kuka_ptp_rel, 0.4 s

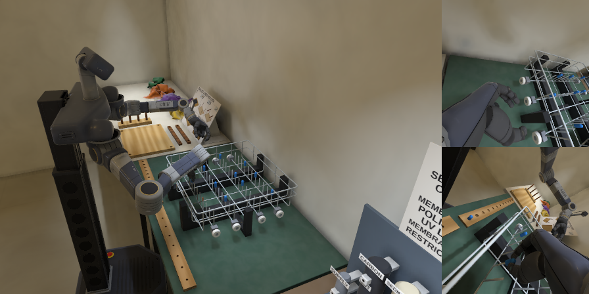R joints 56 77 -89 98 115 -69 -79, 421 -118 151, 17 15 -97, -35 93 8, 0, tips 15 36 124, 16 57 125, 6 45 63, -10 43 56, -22 42 51. L joints 69 71 -84 76 114 -62 32, 537 251 171, -16 -87 -47, -90 -6 43, 46, tips 14 -16 124, 23 -77 125, 6 -78 125, -10 -40 66, -22 -39 59. Torso joints 575. Base. Camera 264 -1349 986, 21 85 -48, 97 -23 0

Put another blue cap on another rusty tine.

R: PTP_REL {A1 -2.26, A2 2.21, A3 0.77, A4 -1.72, A5 1.26, A6 -2.33, A7 2.50}
R: GRIP(5.1)
R: SET_thumb({thumb_x -1.8, thumb_y -11.2, thumb_z 2.1})
R: SET_index({index_x -1.2, index_y 10.9, index_z 2.1})
L: PTP_REL {A1 -0.03, A2 -0.02, A3 0.01, A4 -0.10, A5 0.03, A6 -0.03, A7 -0.07}
L: GRIP(46.1)
